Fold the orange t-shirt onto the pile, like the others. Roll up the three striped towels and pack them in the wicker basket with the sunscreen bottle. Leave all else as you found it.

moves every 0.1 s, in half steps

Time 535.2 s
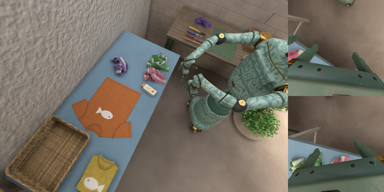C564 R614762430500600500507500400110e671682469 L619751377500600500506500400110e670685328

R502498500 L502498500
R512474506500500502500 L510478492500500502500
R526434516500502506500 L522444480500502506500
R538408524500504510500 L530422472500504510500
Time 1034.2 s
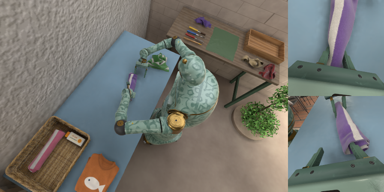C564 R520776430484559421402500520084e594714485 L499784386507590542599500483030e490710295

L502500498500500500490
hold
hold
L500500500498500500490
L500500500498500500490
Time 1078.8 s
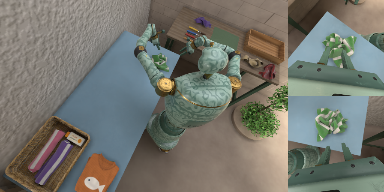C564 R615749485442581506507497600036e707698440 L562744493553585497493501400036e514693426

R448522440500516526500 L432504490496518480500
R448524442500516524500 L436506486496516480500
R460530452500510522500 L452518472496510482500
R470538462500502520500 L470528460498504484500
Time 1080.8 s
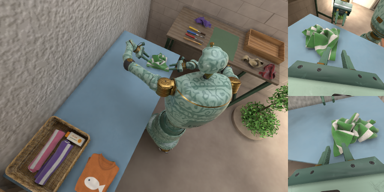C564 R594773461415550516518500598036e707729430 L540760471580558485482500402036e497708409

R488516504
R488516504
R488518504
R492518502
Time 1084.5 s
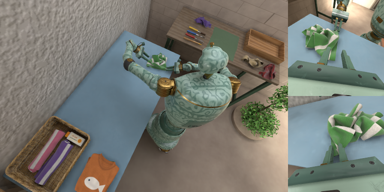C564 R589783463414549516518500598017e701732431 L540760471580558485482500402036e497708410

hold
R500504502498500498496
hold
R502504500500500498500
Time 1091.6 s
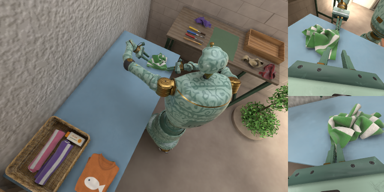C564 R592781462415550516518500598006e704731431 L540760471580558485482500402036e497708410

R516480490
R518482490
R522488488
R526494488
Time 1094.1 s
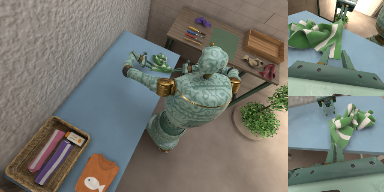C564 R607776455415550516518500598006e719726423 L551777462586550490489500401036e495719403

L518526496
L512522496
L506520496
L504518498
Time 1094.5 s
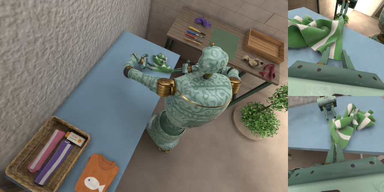C564 R607776455415550516518500598006e719726423 L554782462586550490489500401036e497722403

L504516500
L502510500
hold
hold
L500502498500500502494
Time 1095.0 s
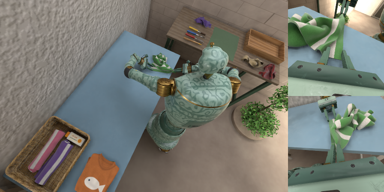C564 R607776455415550516518500598006e719726423 L554784462586550490489500401036e498723404

hold
hold
hold
L500502498500500500496
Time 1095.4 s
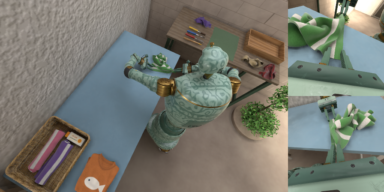C564 R607776455415550516518500598006e719726423 L554784462586550491489500401030e498723404

hold
hold
L500502500500500502495
hold
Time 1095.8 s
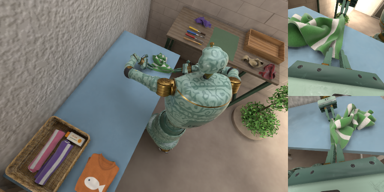C564 R607776455415550516518500598006e719726423 L554784462586550491489501401022e498723404

hold
L498502498498500500495
hold
L500504498
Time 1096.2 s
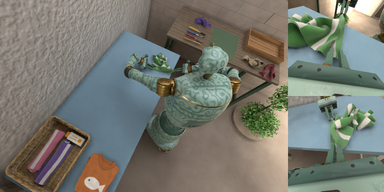C564 R607776455415550516518500598006e719726423 L554784462586550490489500401017e498723404

L500504498500500502495
hold
hold
L498504498500500500497
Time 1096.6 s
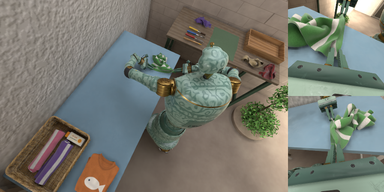C564 R607776455415550516518500598006e719726423 L554784462586550490489500401012e498723404

L498504498500500500497
hold
L498504498500500502497
hold
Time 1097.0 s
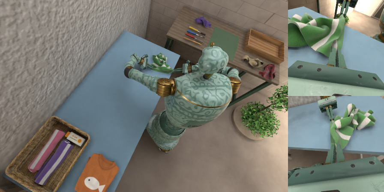C564 R607776455415550516518500598006e719726423 L554784462587549491489500401005e498723404

hold
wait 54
R500476506500498502500 L498470504498500500500e492480504
R500454514500496506500 L496438510498500496500e486468504
R500444516502496508500e506456518 L498424512500502492500
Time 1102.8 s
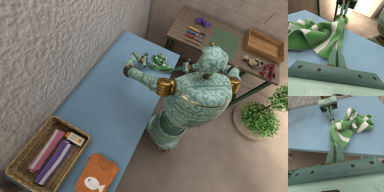C564 R607772456413548514516500599006e720722425 L554777463587548490489500401005e496720404

R502446514502494508500 L498422512500502492500
R500446514500494508500 L498422512498500492500
R500444516500494508500 L498424512498500492500
R502438518500494506500 L500426516500500494500
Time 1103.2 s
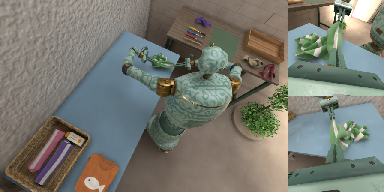C564 R607759460410543511512500599006e722718426 L554760466590543490489500401005e494714404

R506430524502496506500 L504426520500498496500
R506428528502496504500 L506428520500496496500
R506430526500496504500 L504428518500496494500
R506428526500496506500 L504428518500496494500
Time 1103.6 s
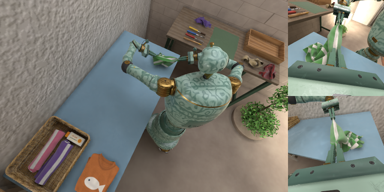C564 R609744466409540508509500600006e723714427 L554744471591540492491500400005e493709405

R506428528500496506500 L506428520500496494500
R506428528500496504500 L506428520500496494500
R506430526500496504500 L504428520500496496500e504470512
R506428526502496506500 L504428520500496496500e504468510
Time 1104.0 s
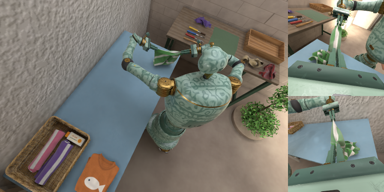C564 R610728472407536505506501600006e722709429 L555728475593536494494500400005e494703407

R508428528502496506490 L506428518500496496500
R508430528500496504500 L506428518500496494500
R506430528500496504500 L504430520500496494500
R510434528500496504500 L510434520500496496500
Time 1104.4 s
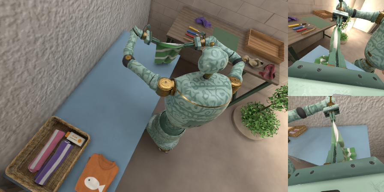C564 R612714478406533503503500600005e720705431 L556715479594533497496500400005e495698410

R514438530502496504500 L514438522500496496500
R516440530502496504500 L516440522500496496500
R514442530500496504500 L516442522500494496500
R514442530500496504500 L516442520500494496500
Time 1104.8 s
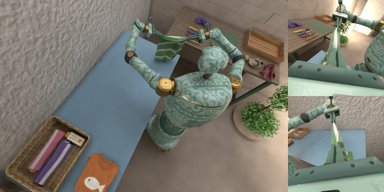C564 R615699485405530500500500600005e717700434 L560699485595530500500500400005e499693414

R514440530500494504500e480468514 L516442520500496496500
R516442532 L516440522500496498500
R516442530500496502500 L516440522500494498500
R516440530500496504500 L516442520502494496500
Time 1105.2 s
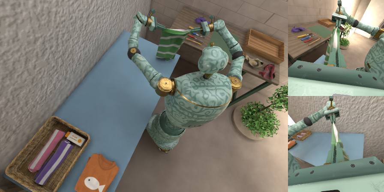C564 R618688491404528497497500600005e712693438 L563688489596529502503500400005e504687418

R514440530500496504500 L514442520502494496500
R514442530502496504500 L514440522500494496500
R516442530502496504500 L516442522500496496500
R516442530500496504500 L516442522500496496500
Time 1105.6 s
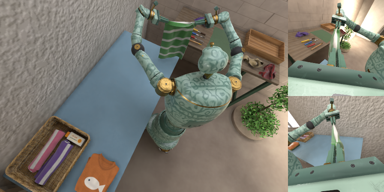C564 R622673499403525493493500600005e703685441 L566674495596526506507500400005e511681423

R514444528500496502500 L514446520500494498500
R506464516 L510466510
L504488502
L500498500
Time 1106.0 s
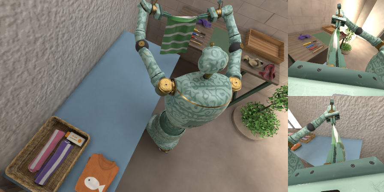C564 R623666503403525492491500600005e696679443 L568666498596525509509500400005e516676425

R502500500
R502498498500498502500 L500498498
hold
hold
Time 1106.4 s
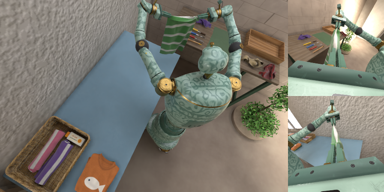C564 R624666503403524491491500600005e696679443 L568666498596525509509500400005e516677425

R500500498
hold
hold
hold
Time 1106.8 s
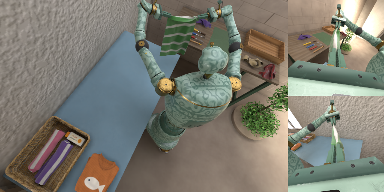C564 R624666503403524491491500600005e696679443 L568666498597525509509500400005e516677425

hold
hold
hold
hold
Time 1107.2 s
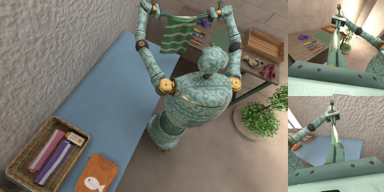C564 R624666503403524491491500600005e696679443 L568666498597525509509500400005e516677425

hold
hold
hold
hold
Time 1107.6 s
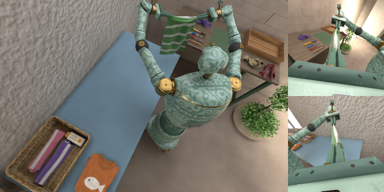C564 R624666503403524491491500600005e696679443 L568666498597525509509500400005e516677425

hold
hold
hold
hold
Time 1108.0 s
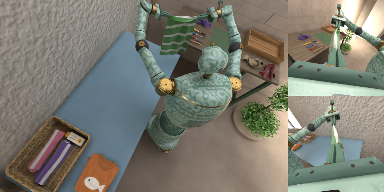C564 R624666503403524491491500600005e696679443 L568666498597525509509500400005e516677425

hold
hold
hold
hold
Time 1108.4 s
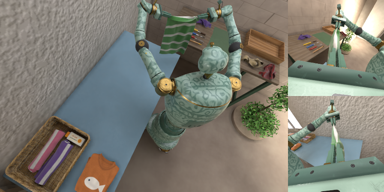C564 R624666503403524491491500600005e696679443 L568666498597525509509500400005e516677425

hold
hold
hold
hold
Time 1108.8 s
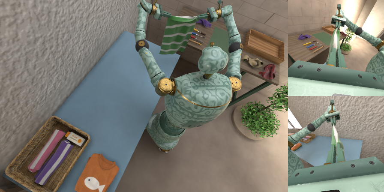C564 R624666503403524491491500600005e696679443 L568666498597525509509500400005e516677425

hold
hold
hold
hold
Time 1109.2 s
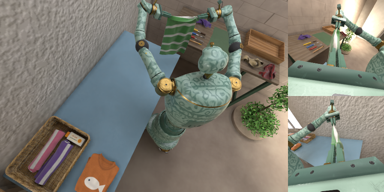C564 R624666503403524491491500600005e696679443 L568666498597525509509500400005e516677425

hold
hold
hold
hold
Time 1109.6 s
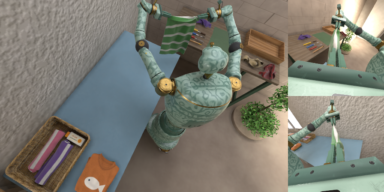C564 R624666503403524491491500600005e696679443 L568666498597525509509500400005e516677425

hold
hold
hold
hold
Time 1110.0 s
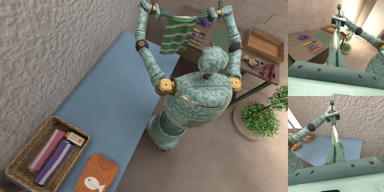C564 R624666503403524491491500600005e696679443 L568666498597525509509500400005e516677425

hold
B500500505
B501500513
B502499522
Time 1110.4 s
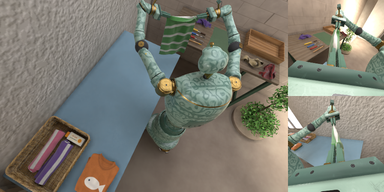C564 R621666504403524489489500599005e694679445 L566666497596525511511500401005e515677423

B502499531
B503499540
B504499548
B504499556
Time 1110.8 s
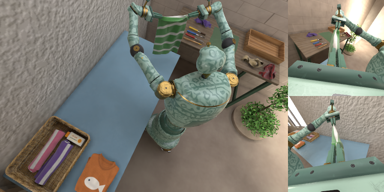C564 R602666505405524478477500597005e681679455 L548666491594525522523500403005e506677412

B505499563
B505499567
B505499572
B506499575
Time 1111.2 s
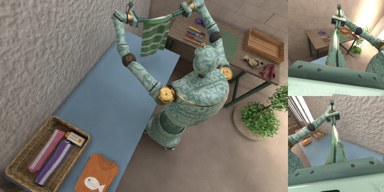C564 R569666500412524459458500591005e657679468 L519666477588525541542500409005e494677390

B506499578
B506499580
B506499580
B506499579
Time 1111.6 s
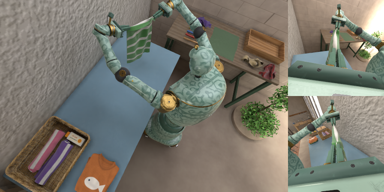C564 R532666487425524439437500577005e625679477 L489666452575525561563500422005e487677362

B506499576
B505499573
B505499569
B505499564
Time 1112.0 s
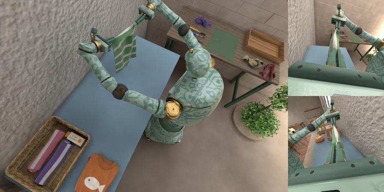C564 R502666467441524423421500561005e595679478 L468666423559525577579500439005e486677335

B504499557
B504499550
B503499543
B502499535
